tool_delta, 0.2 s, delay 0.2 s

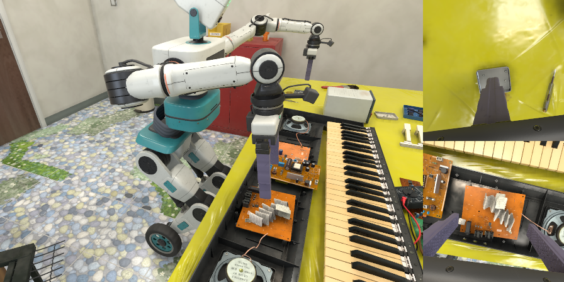R 140 377 493, 13 99 -5, -33 0 -94, 128. L 547 414 1444, 0 100 0, -37 0 -93, 0. Base. Camera 516, 0 50 87, 100 0 0

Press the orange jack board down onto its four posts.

R473485524500493501464 L500500500 B500500500
